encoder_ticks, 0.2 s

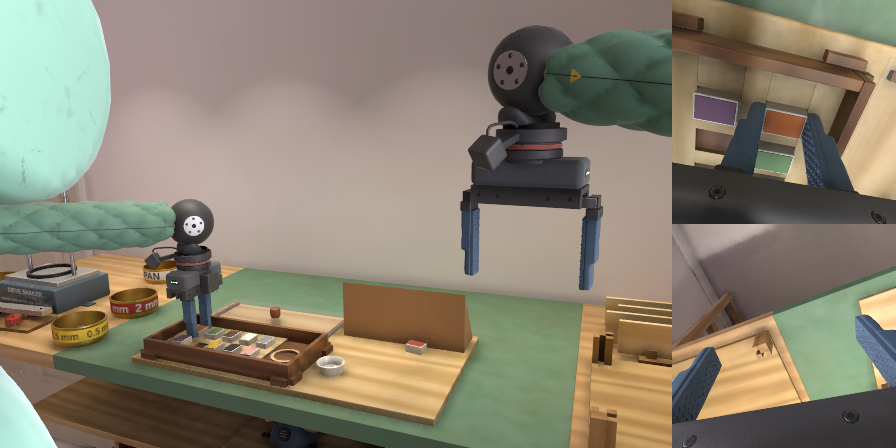R joints 118 46 -90 118 -64 99 -107, 604 -146 266, 0 0 -100, 0 100 0, 110. L joints 116 70 -116 105 98 -86 -49, 717 501 39, 0 0 -100, 99 14 0, 31. Torso joints 449. Camera 6 -296 437, 82 54 -19, 55 -84 -3
3390,2577,1027,3387,1325,3172,835,110,3372,2845,725,3246,3160,1067,1491,31,449

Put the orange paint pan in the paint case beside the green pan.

3390,2576,1027,3387,1325,3172,835,110,3371,2845,725,3245,3161,1067,1490,46,448
